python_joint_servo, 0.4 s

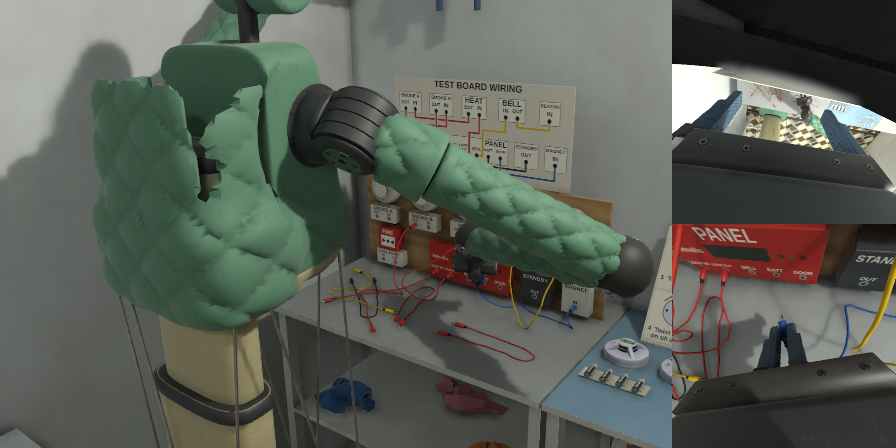R joints 44 50 -80 116 22 -56 57, 680 -155 105, 55 22 -81, 37 -93 -1, 11. L joints 125 18 -108 68 123 -97 47, 883 34 812, 0 0 -100, 0 -100 0, 110. Torso joints 922. Camera -861 -1030 921, 70 63 -34, 65 -76 -6
right.servo_j([0.771, 0.878, -1.391, 2.028, 0.389, -0.980, 0.993])
right.gripper.move(0.011)
left.servo_j([2.189, 0.312, -1.893, 1.186, 2.146, -1.691, 0.813])
left.gripper.move(0.110)
torso.move(0.922)

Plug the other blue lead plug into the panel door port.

right.servo_j([0.720, 0.728, -1.322, 1.829, 0.264, -1.143, 1.259])
right.gripper.move(0.000)
left.servo_j([2.190, 0.312, -1.893, 1.189, 2.146, -1.690, 0.816])
